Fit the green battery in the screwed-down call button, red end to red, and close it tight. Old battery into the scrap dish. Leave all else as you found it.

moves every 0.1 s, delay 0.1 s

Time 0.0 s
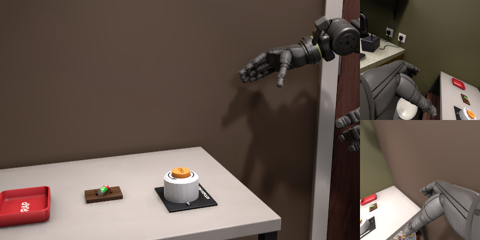C515 R543538503440560447429489569081t513490603i518589604m503590605r489590602l476588586e660512520 L550528380431550552559497581080t513510603i518411604m503411605r489410602l476412586e668509362

hold
R502500494
R505500485
R509499472
R513499460
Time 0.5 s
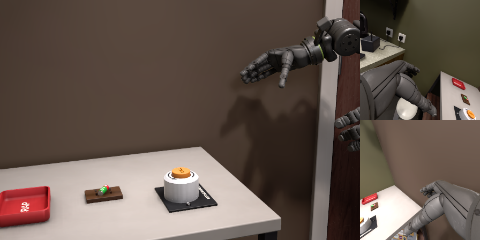C515 R543538500440560447429489569081t513490603i518589604m503590605r489590602l476588586e661512518 L550528380431551552559497581080t513510603i518411604m503411605r489410602l476412586e668509363

R516499453e515505457
R517500449e515502463
R517500449e512499472
R517500449e511498478
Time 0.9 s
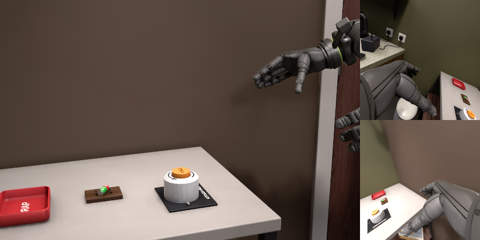C515 R549538483440560448429489569081t513490603i518589604m503590605r489590602l476588586e666514504 L550528380431550552558497581080t513510603i518411604m503411605r489410602l476412586e668509363

R516499450e509498479
R516499451e508498479
R515499456e506497482
R512500464e504498488
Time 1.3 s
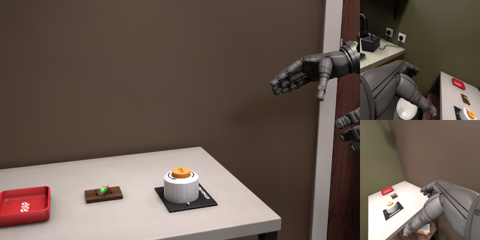C515 R554538466439560448429489570081t513490603i518589604m503590605r489590602l476588586e669513496 L550528380431550552558497581080t513510603i518411604m503411605r489410602l476412586e668509363

R508500477e502499494
R504500489e500500499
hold
hold
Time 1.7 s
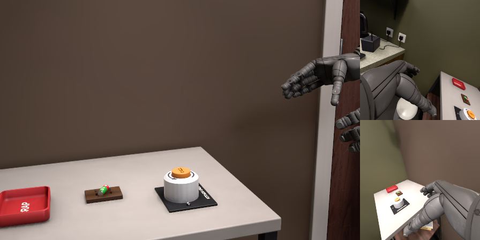C515 R557538458439560448429489569081t513490603i518589604m503590605r489590602l476588586e670513492 L550528380431550552558497581080t513510603i518411604m503411605r489410602l476412586e668509363

hold
hold
B501500495
B503499484
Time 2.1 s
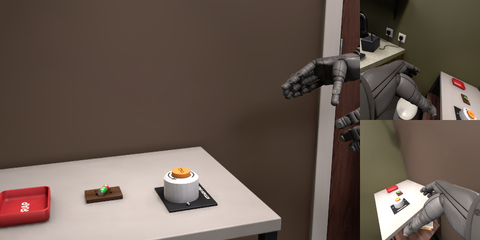C515 R557538458440560448429489569081t513490603i518589604m503590605r489590602l476588586e670513492 L550528380431550552559497581080t513510603i518411604m503411605r489410602l476412586e668509363

B507497468
B510495453
B512494441
B514493433
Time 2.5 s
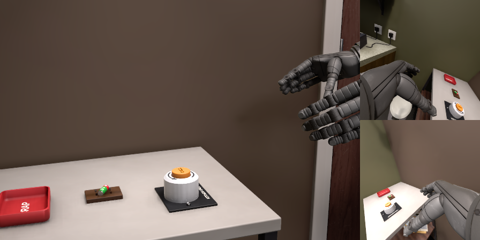C515 R557538472433560456438489578081t513490603i518589604m503590605r489590602l476588586e673513491 L539528396438550560569497573080t513510603i518411604m503411605r489410602l476412586e654509363

B515493429
B514493430
B513494435
L502499500 B512495444
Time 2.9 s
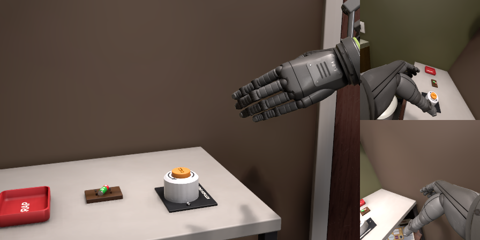C515 R558538492426560469454489588081t513490603i518589604m503590605r489590602l476588586e676513490 L527528420450551570581497559080t513510603i518411604m503411605r489410602l476412586e637509366

B509496456
B506497471
B503499487
hold
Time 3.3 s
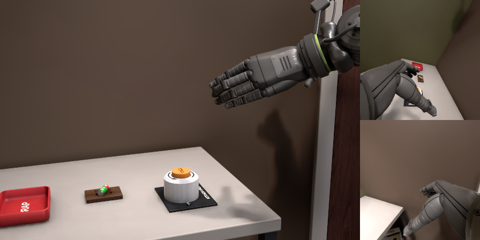C515 R561538504423560477464489593081t513490603i518589604m503590605r489590602l476588586e679513488 L522528437459551576587497549080t513510603i518411604m503411605r489410602l476412586e623509371

hold
hold
hold
hold
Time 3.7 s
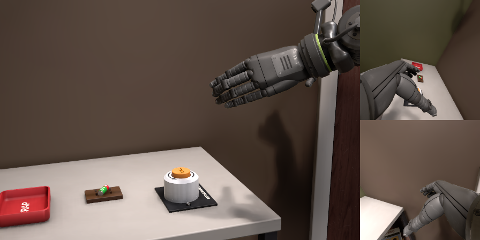C515 R562538503423560478464489593081t513490603i518589604m503590605r489590602l476588586e679513488 L523528436459550576587497549080t513510603i518411604m503411605r489410602l476412586e623509371

hold
L500500502499501500500
L499500504497503501500e494501499
L497500509494507501500e488502498
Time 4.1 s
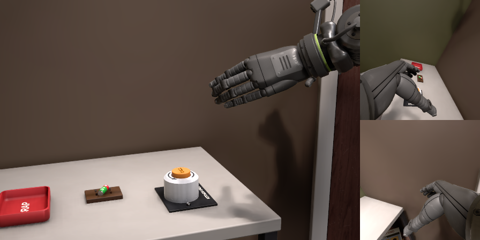C515 R562538504423560477464489593081t513490603i518589604m503590605r489590602l476588586e679513488 L522528436459551576587498549080t513510603i518411604m503411605r489410602l476412586e622509371

L495501515490512502500e480504497
L493501521486517503500e472504496
L491501525483522504500e464504495
L490500526479527506500e457501493
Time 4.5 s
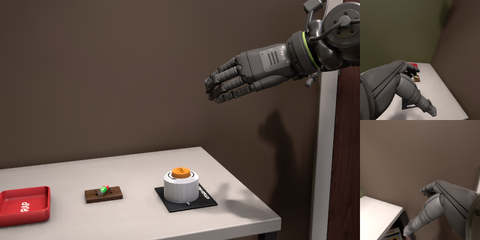C515 R562538504423560478464489593081t513490603i518589604m503590605r489590602l476588586e679513488 L521529442469560574594506535080t513510603i518411604m503411605r489410602l476412586e616510370

L491499526475532508500e451499492
L491498525472536511500e446495491
L491496522470540514500e443491491
L490494518469543517500e440485491
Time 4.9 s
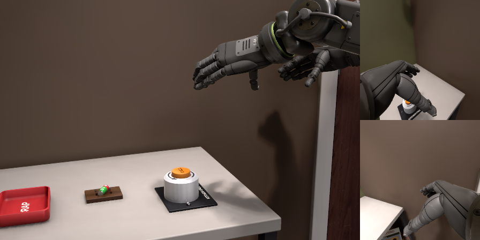C515 R561538504423560478464489593081t513490603i518589604m503590605r489590602l476588586e679513488 L518530451490581558596522485080t513510603i518411604m503410605r489410602l476412586e595509368

L489491511468545519500e440480490
L488488504469547520500e441474490
L487484498470548521500e445469490
L486480492472548522500e449465490
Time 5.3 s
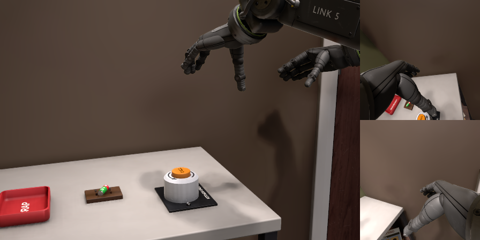C515 R561538504423560478464489593081t513490603i518589604m503590605r489590602l476588586e679513488 L514527453494595531571526435080t513510603i518411604m503410605r489410602l476412586e579504365

L485476487475547522500e455462489
L485473483479545522500e461461489
L485470481483543520500e468461489
L486469481486539518500e474462489
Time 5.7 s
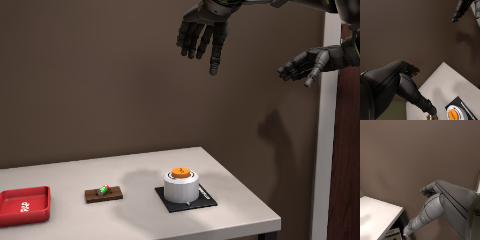C515 R561538504423560478464489593081t513490603i518589604m503590605r489590602l476588586e679513488 L507518447476597508511511401080t513510603i518411604m503410605r489410602l476412586e560488361

L488470482489535516500e479465490
L490472484491530515500e484469491
L492474486494525513500e489474492
L494478488496520510500e493479494
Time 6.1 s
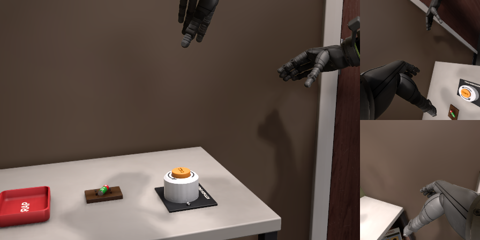C515 R561538504423560477464489593081t513490603i518589604m503590605r489590602l476588586e679513488 L502508441461592510471498404080t513510603i518411604m503410605r489410602l476412586e554477357

L497483492498515507500e495485496
L499489495499509504500e497491498
Le498495499
hold
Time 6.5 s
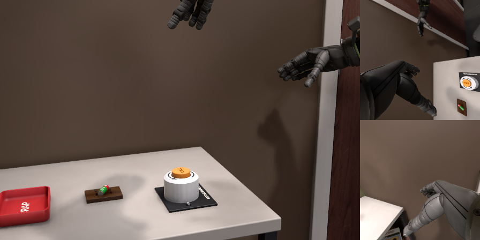C515 R561538504423560477464489593081t513490603i518589604m503590605r489590602l476588586e679513488 L501503439457589514458494409080t513510603i518411604m503410605r489410602l476412586e553472356

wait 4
L503498501
hold
hold
hold
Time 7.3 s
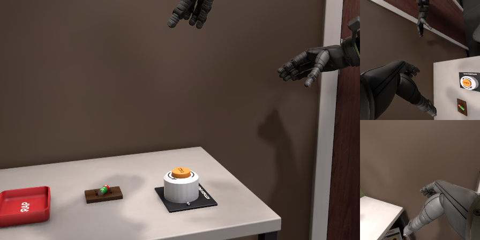C515 R561538504423560477464489593081t513490603i518589604m503590605r489590602l476588586e679513488 L501503439457589514459494409080t513510603i518411604m503410605r489410602l476412586e553472356

L502500501
R501502500 L502502501
R501507500e500507500 L502507501e500508501
R502514501e500514500 L502513501e500515501
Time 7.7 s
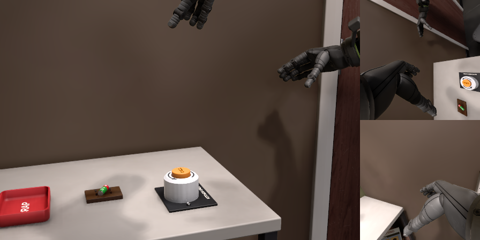C515 R561539504423560477464489593081t513490603i518589604m503590605r489590602l476588586e679513488 L501504439457589514458494409080t513510603i518411604m503410605r489410602l476412586e553473356

R502520501e500522500 L502520500e500522500
R502526501e500525499 L501525501e500525500
R501531500e499526498 L501530501e500528500
R501531500e499526498 L501530501e500528501
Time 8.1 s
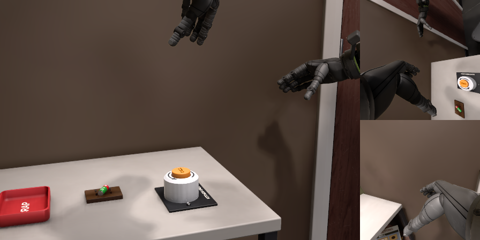C515 R561548504423560477464489593081t513490603i518589604m503590605r489590602l476588586e679522488 L501513439457589514458494409080t513510603i518411604m503410605r489410602l476412586e553481356

R501528501e500526499 L502528500e500527500
R502526501e500526500 L502525500e500526500
R502525501e500526500 L502524500e500526500
R502525500e500526500 L502525501e500526500
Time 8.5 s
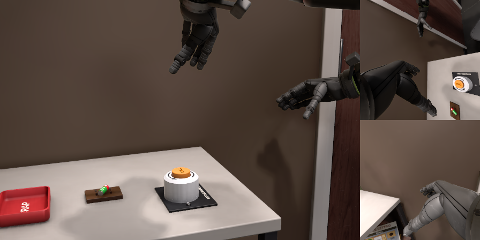C515 R561558504423560477464489593081t513490603i518589604m503590605r489590602l476588586e679531487 L501523439457589514458494409080t513510603i518411604m503410605r489410602l476412586e553491356

R501526500e500526500 L502526501e500526500
R501525500e500526501 L501524501e499525500
R501525501e500526501 L501524500e499525500
R501524501e500526500 L502524500e499526500
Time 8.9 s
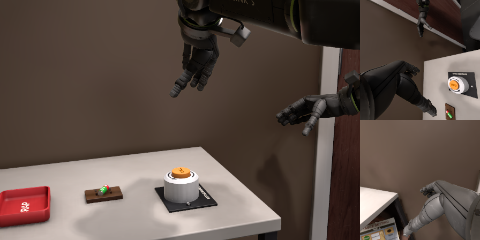C515 R561566504423560478464489593081t513490603i518589604m503590605r489590602l476588586e679538487 L501531439457589514458494409080t513510603i518411604m503410605r489410602l476412586e553498356

R501526501e500526500 L502526501e500527500
R501525500e500526500 L502525501e500526501
R501525500e500525500 L501525501e500526501
R501524500e500525500 L501523500e500525500
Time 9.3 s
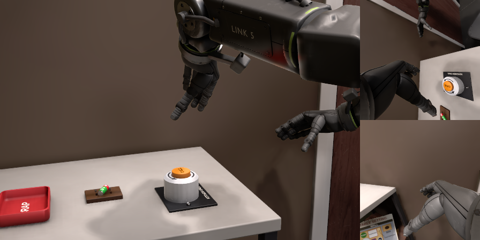C515 R561575504423560478464489593081t513490603i518589604m503590605r489590602l476588586e679547488 L501540439457589514458494409080t513510603i518411604m503410605r489410602l476412586e553507356

R502524501e500525500 L501523500e500525500
R502524501e500525500 L501524500e499525500
R502522501e500525501 L502522501e499524500
R501518500e500525502 L502518501e498523500
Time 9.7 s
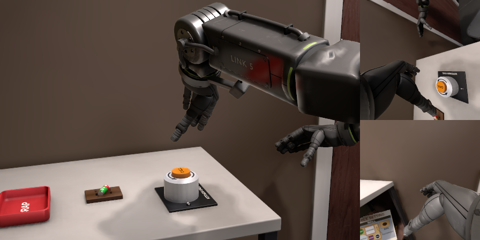C515 R561585504423560477464489593081t513490603i518589604m503590605r489590602l476588586e679558488 L501550439457589514458494409080t513510603i518411604m503410605r489410602l476412586e553518356

R501512500e500519502 L502511501e499516500
L501505500
hold
hold
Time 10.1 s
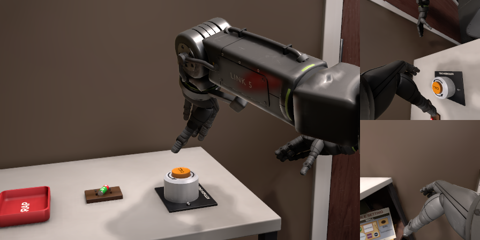C515 R561588504423560477464489593081t513490603i518589604m503590605r489590602l476588586e679563488 L501553439457589514458494409080t513510603i518411604m503410605r489410602l476412586e553522356

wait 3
Li501500500r500511501l500503502
Lm501500500r500539494l501520506
Li502500500m502500500r501551474l505547495
Lr502539459l506550470
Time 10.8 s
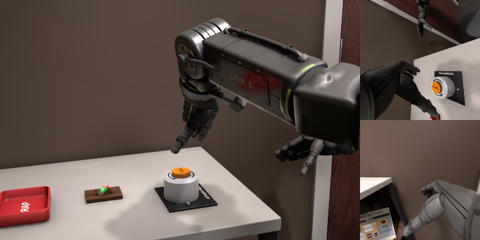C515 R561588504423560477464489593081t513490603i518589604m503590605r489590602l476588586e679563488 L501553439457589514458494409080t513510603i518411604m504410605r489427603l477419589e553522356

Lr502517462l504531461
Lr500504479l501507471
Lr500501492
Lt500499500i500503501m500501500l500499496
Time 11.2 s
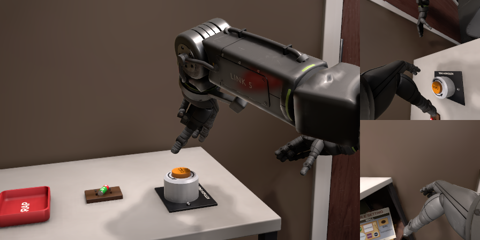C515 R561588504423560477464489593081t513490603i518589604m503590605r489590602l476588586e679563488 L501553439457589514458494409080t513511603i520411604m505410605r491466558l482468554e553522356

L500501501498504498500t500495501i500506501m500505500
L499504501496509495500
L497509501493515490500t500496501m500505500e481501521
L495512502490521486500t500493501i500502500m500502500r500499499e473495528
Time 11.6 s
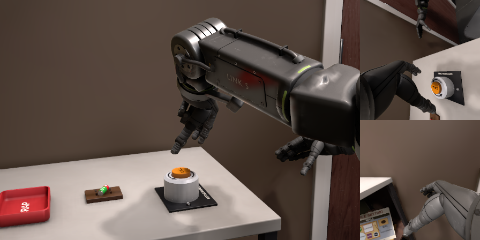C515 R562588504423560478464489593081t513490603i518589604m503590605r489590602l476588586e679563488 L501554439461591514452493412077t513506604i520417605m505415605r491467556l482467550e550523359

L495513503489524485500t500499500i500499500r500499500e467483531
L496512504489524485500i500499500m500501500e465467530
L497511503490522486500t500502500e465451529
L497511501490520487500i500501500e467444533
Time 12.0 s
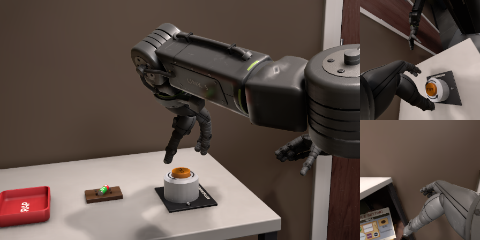C515 R561588504423560478464489593081t513490603i518589604m503590605r489590602l476588586e679563488 L500559440480597511431494428074t513504605i520417605m505417605r491466556l482467550e541518368

L497511500491518487500e470442541
L495511498492516490500e475451545
L495515497494513494500e483468540
L497520497496510498500e490490529
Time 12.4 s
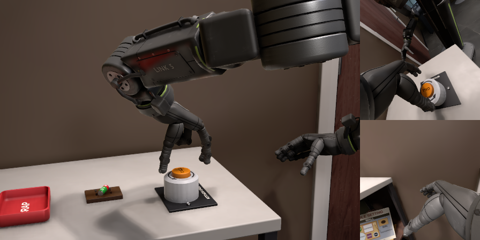C515 R561588504423560478464489593081t513490603i518589604m503590605r489590602l476588586e679563488 L498564440499600502414500449074t513504605i520418605m505417605r491466556l482467550e529497385

R501500500 L500523498498507499500e495502520
L501519499499505500500
L502511500
hold
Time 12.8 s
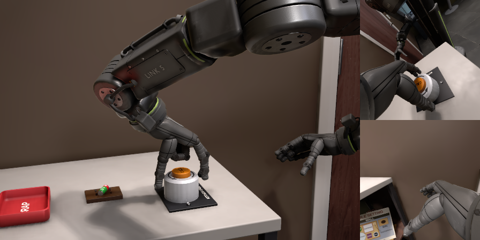C515 R561588504423560477464489593081t513490603i518589604m503590605r489590602l476588586e679563488 L498571439500600500410500456074t513504605i520418605m505417605r491466556l482467550e528497389

hold
hold
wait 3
L501500501t500496500i500505500m500505500
L500500501
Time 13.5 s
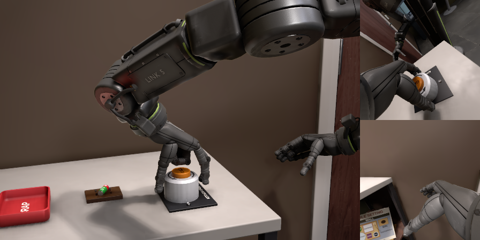C515 R561588504423560477464489593081t513490603i518589604m503590605r489590602l476588586e679563488 L498572439500600500410500456074t513504605i520418605m505417605r491466556l482467550e527498390

Li500504500m500505500
Lt500497500i500504500m500505500
Lt500497500i500505500m500505500
Lt500497500m500505500
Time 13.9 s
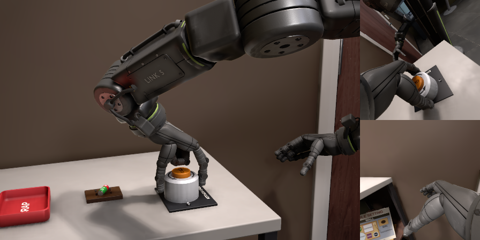C515 R561588504423560477464489593081t513490603i518589604m503590605r489590602l476588586e679563488 L497572439500600500410500456062t513499605i520425605m505424605r491466556l482467550e527498390

Lt500497500i500505500m501500500
L501500500500496500500t500497500i500499500m500499500
L501500500500478500500t500497500
L501500500500458500500t500497500
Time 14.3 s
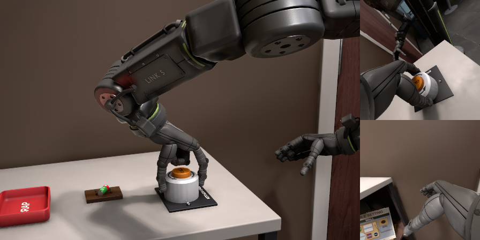C515 R561588504423560477464489593081t513490603i518589604m503590605r489590602l476588586e679563488 L498572440500600500414500450058t513496605i520425605m505424605r491466556l482467550e528498389

L501499499500442500500t500501500i500501500m500501500
L502498500500435500500t501489500i500507500m500506499r500500499l501500499
L501497500500432501500t501478498i499513500m500512499r500500497l501500498
L500498501500433501500t502470495i498516499m499516497
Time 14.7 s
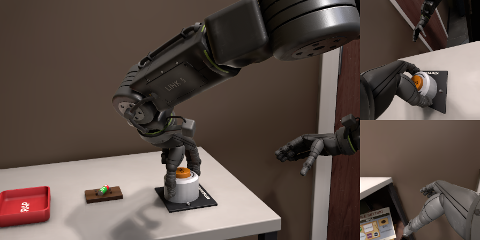C515 R562588504423560477464489593081t513490603i518589604m503590605r489590602l476588586e679563488 L498573439500600498470498405054t510492605i521426605m506425605r491466554l482467549e534496372

L500498501501441501500t505473495m499517497l501500498
L499498501502451501500t506472494i497518498m499519497r500500498l501500498
L500498501502459501500t503472494m499518497r500500498e505480494
L501498501501462500500r500500498l500500498e505492493
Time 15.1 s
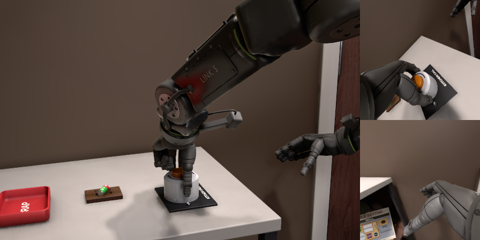C515 R561588504423560477464489593081t513490603i518589604m503590605r489590602l476588586e679563488 L498573440501600498528498404053t515492605i521427605m505426605r491466552l483467547e538491366

L502498501501462500500t499471494m500516497r500500498l500500498e507513488
L501498501501459501500
Re500500501 L500498500500455501500i498516498r500499498l500500498e505525493
L500498499500447502500
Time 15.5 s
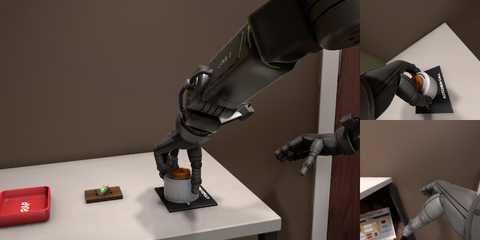C515 R561588504423560477464489593081t513490603i518589604m503590605r489590602l476588586e679563488 L498573440502600499574498432053t513492605i521427605m505426605r492466550l482467545e540495362

L499498499500439501500
L499498500500433502500r500499498l500499499e480509531
L500498500500432501500e474501546
L501499501500434501500e470480559
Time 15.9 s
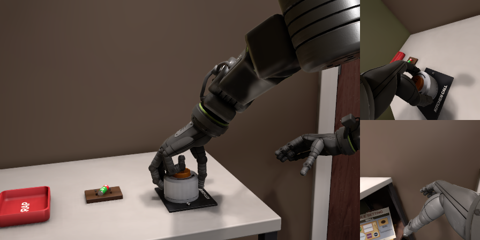C515 R561588504423560477464489593081t513490603i518589604m503590605r489590602l476588586e679563488 L498573440501600500600499492053t514493605i521428605m506427605r492465548l482466543e537499367

L501498500499440501500t499470494i498516499r500499499l500499500e474461567
L501498498499459501500e483463551
Re500501499 L501497498498479501500
hold
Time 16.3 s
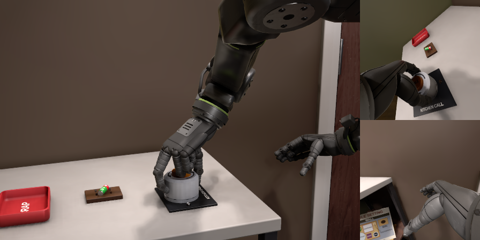C515 R561588504423560477464489593081t513490603i518589604m503590605r489590602l476588586e679563488 L497572440500600501584499555053t513493605i521428605m506427605r492464547l481465543e528489389

L501498498
hold
L502499499500500500500
hold
hold
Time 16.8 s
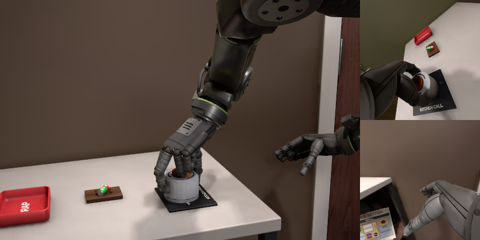C515 R561588504423560477464489593081t513490603i518589604m503590605r489590602l476588586e679563488 L497572440500600500583500556053t513493605i521428605m506427605r492464547l481465543e528488390

hold
L501499500500500500500
hold
hold
hold
L501499500500500500500
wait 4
L502498499500499500500t500484499i499507500m500507499
L502497498499498500500t500501500i500501500m500501500
